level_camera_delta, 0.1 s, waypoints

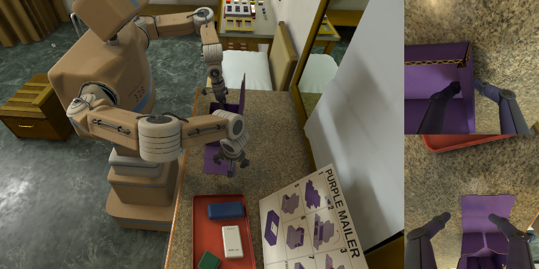R 104 733 498, 4 96 28, -98 -1 18, 72, tips 0 -49 146, 0 40 147. L 111 765 837, 25 97 -7, 14 3 99, 2, tips 0 9 143, 0 -10 144. Base. Camera 785, 0 75 66, 100 0 0

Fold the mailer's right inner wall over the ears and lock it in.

R499501488489502502490t500509500i500498500 L500501500500500500498t500476486i500533479 B501500500
